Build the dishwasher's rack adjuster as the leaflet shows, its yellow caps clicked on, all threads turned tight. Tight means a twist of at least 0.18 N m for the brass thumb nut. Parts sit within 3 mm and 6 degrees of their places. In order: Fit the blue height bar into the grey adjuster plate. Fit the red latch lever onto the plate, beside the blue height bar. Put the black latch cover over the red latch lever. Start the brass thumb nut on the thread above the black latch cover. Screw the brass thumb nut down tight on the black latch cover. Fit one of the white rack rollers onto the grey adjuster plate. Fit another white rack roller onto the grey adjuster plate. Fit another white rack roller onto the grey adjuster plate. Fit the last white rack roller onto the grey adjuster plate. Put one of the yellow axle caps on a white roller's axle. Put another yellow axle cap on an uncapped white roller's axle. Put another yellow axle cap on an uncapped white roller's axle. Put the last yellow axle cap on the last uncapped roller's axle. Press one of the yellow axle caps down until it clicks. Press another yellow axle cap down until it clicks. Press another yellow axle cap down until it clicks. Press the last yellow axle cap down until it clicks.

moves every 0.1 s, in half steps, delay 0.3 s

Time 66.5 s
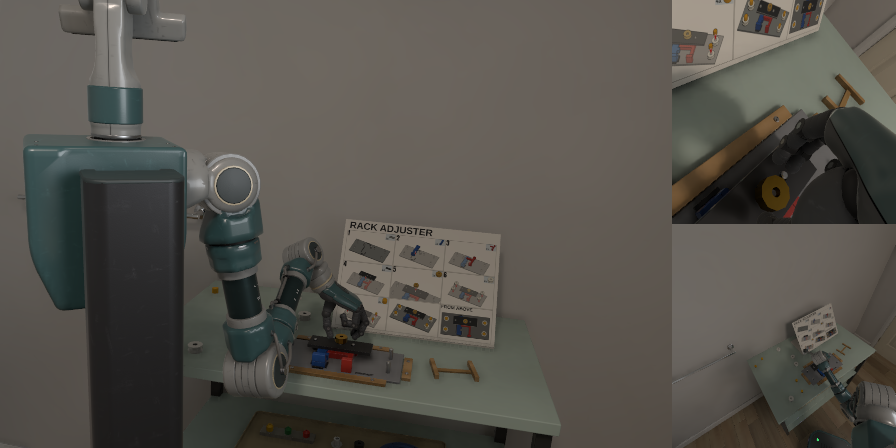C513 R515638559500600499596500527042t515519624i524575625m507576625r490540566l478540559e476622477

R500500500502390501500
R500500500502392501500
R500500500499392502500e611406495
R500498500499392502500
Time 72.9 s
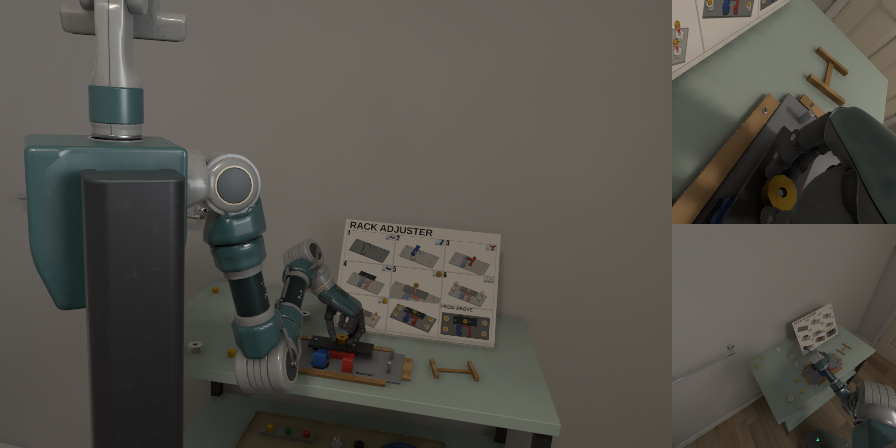C513 R515641559500600500599500486020t513525624i524558625m507562626r490543556l478542551e476621485

hold
hold
hold
Rt502511497i499495498m500492497
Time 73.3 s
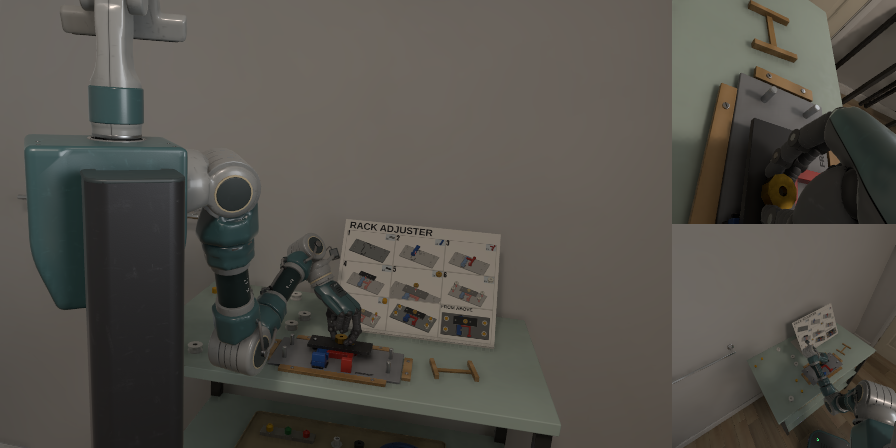C513 R515641559500600500586500448020t514526624i525559625m506562626r490543556l478541551e462621499

R498496499t500502500i500499500m500499500
Rt500499500i500501500m500501500
R496498499500500500500t500499500i500501500m500501500
R497498497t500498499i500502499m500501499
Rt500497500i500502500m500502499
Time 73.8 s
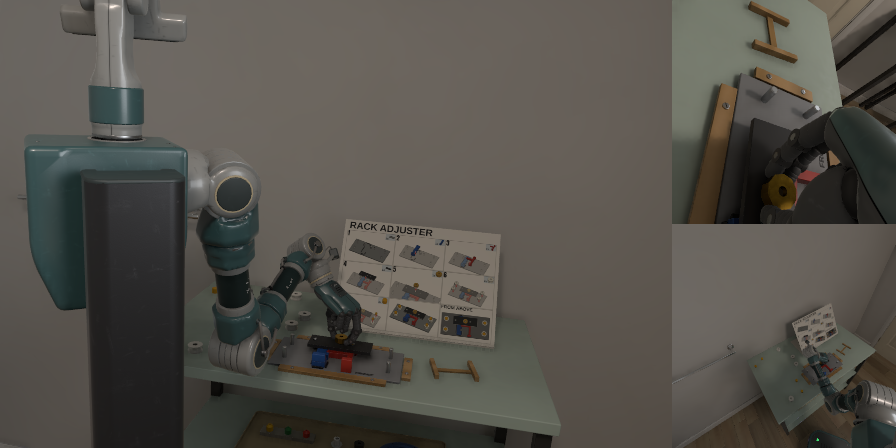C513 R515641559500600500586500449022t514525624i525559626m507563626r490543556l478541551e462621499

Rt500494500i500510500m500508499r500499502l500499501
Rt501493501i500516500m499512499r500499504l501497503
Rt501496500i499512499m500508499r501497505l501498505
Rt501500500i499506500m500503500r500499506l501499503
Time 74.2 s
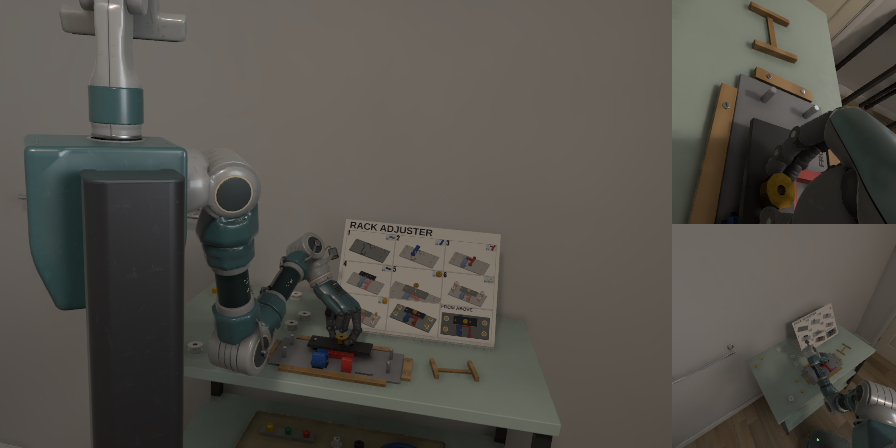C513 R514641559500600500586500449028t514522624i525563626m507566626r490543556l478541551e462621499

Ri499500500l500500502
Rr500500504l500500502
R501498498r500500502
R501496498r500500502l501500502
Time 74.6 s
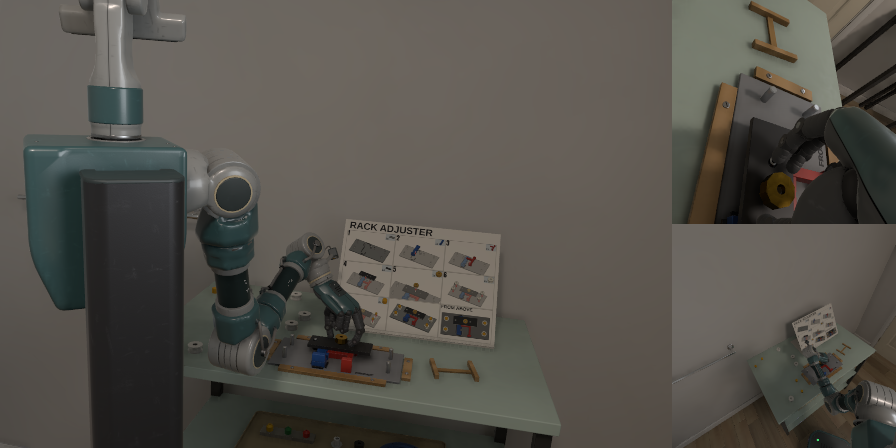C513 R514641559500600500586500449044t514517624i524576625m506576625r490540561l479539556e462621499

R499494497500492500500l501500502
R497490497500472500500
R497488497500446500500
R499490497500418500500l500500501
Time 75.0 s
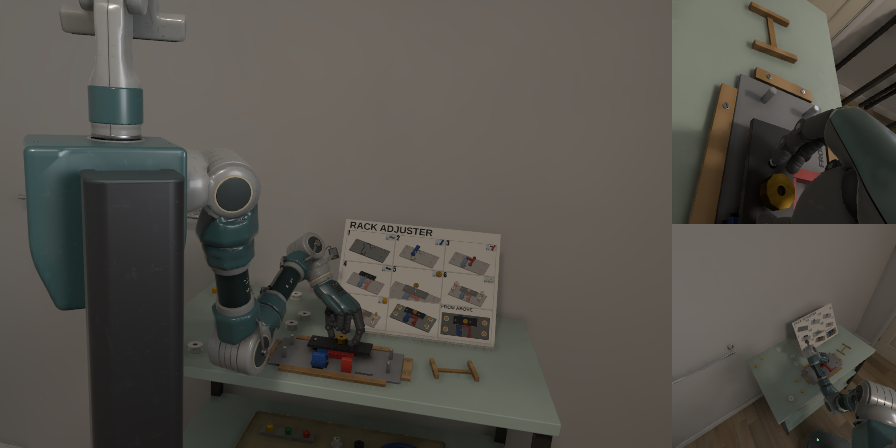C513 R515641559500600500586500449042t515519624i524575625m507575625r490541565l479539558e462621500

R501496498500400500500e557504403
R503500499500392500500e580494392
R503502499500390500500e599478392
R502502501500390500500
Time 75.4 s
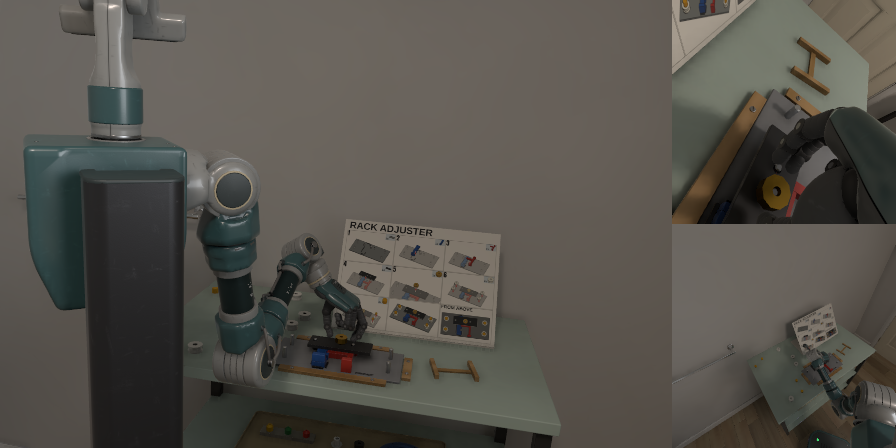C513 R514639559500600499600500501042t515519624i524575625m507575625r490541566l479539560e470623485

R502500501501390503500
R502500501501392503500
R499500502502392501500
R499500502502390501500
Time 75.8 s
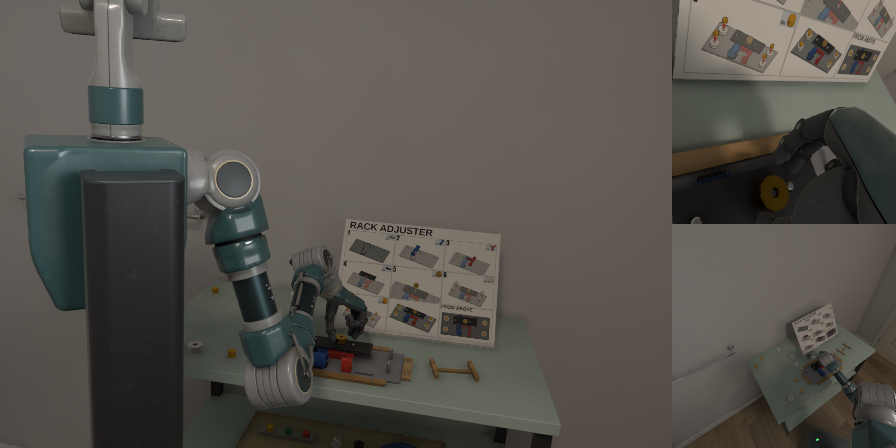C513 R515639560501600499577500564042t515519624i524575625m507575625r490541566l479539560e484619468

R499500502501390503500
R501500503499392502500e603408513
R499498502499392502500
R497498503501392503500e560444560
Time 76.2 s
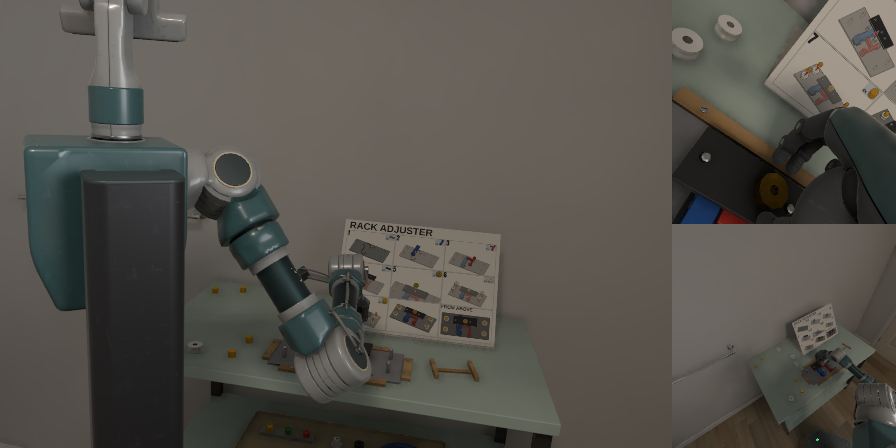C513 R515639560501600499509501600042t515519624i524575625m507575625r490541566l479539560e506605456

R497498503501390503500
R495498503499390502500
R496498501500390500500
R496498499500390500500
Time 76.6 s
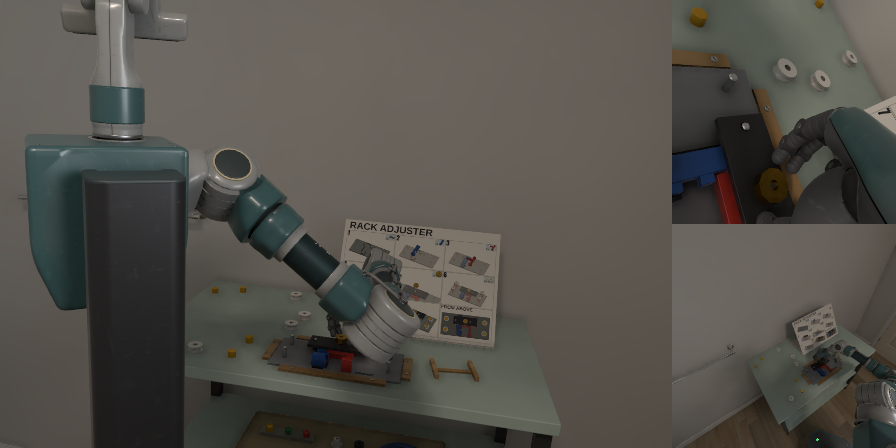C513 R514639561500600500437500577042t515519624i524575625m507575625r490541566l479539560e524588462

R496496499500390500500
R497496497498390499500e515446606
R499496497498390499500
R499496496498392499500
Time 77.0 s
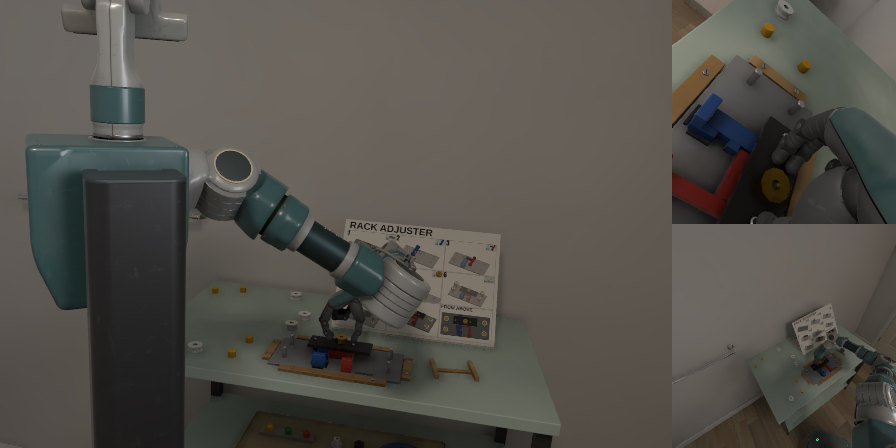C513 R513639561500600500400500510042t515519624i524575625m507575625r490541566l479539560e531581480

R499496496500392500500e493452584
R500498494500390500500
R500498494500390500500e492438569
R500500494500392500500
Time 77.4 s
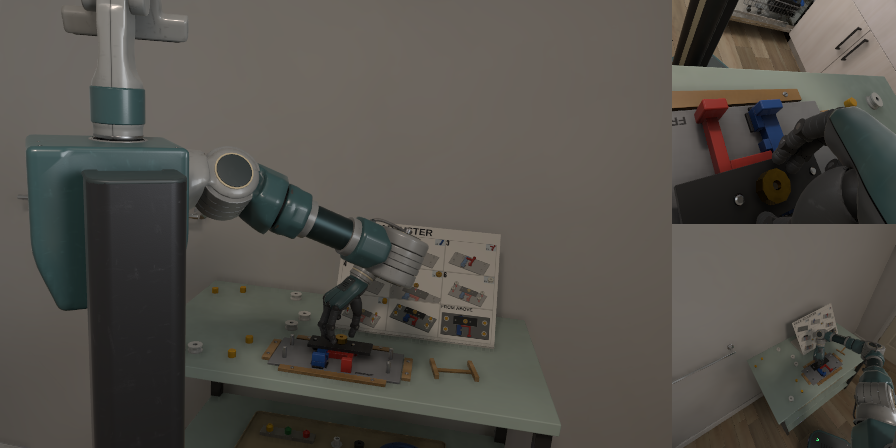C513 R513639561500600500429500429042t515519624i524575625m507575625r490541566l479539560e532569504

R502500494500408500500
R500502494498448499500
R499500496500482500500
R501500496500498500500
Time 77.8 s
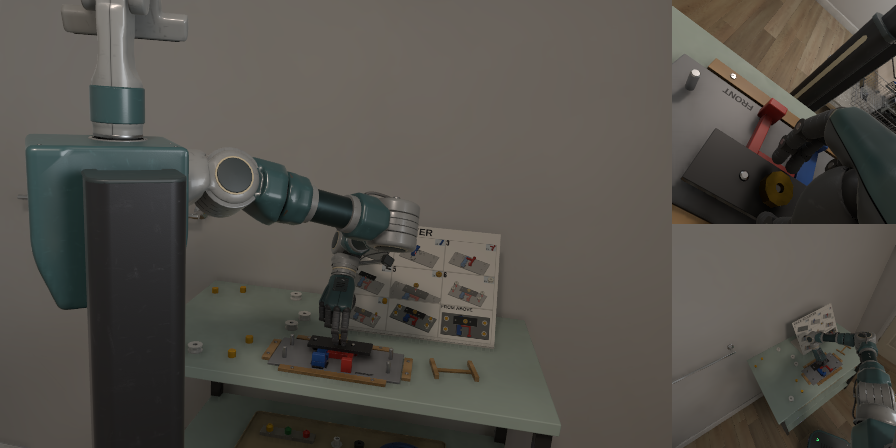C513 R513639560500600500489500401042t515519624i524575625m507575625r490541566l479539560e531560514

hold
hold
R498500493t500504500i500495500m500495500
R499502491t500505500
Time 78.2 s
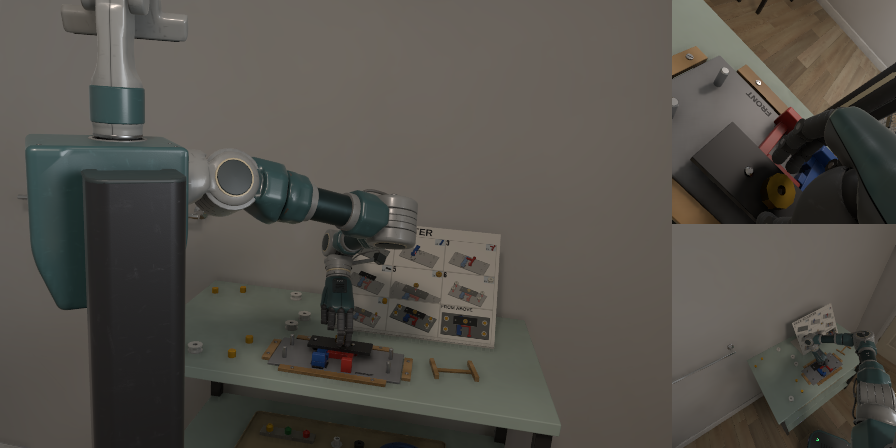C513 R513639560500600500504500400042t515519624i524575625m507575625r490541566l479539560e531559515

R498504493i500495500m500494500
R499504496t500504500i500495500m500494500
R499502496t500504500i500495500m500494500
Rt500499500i500495500m500494500
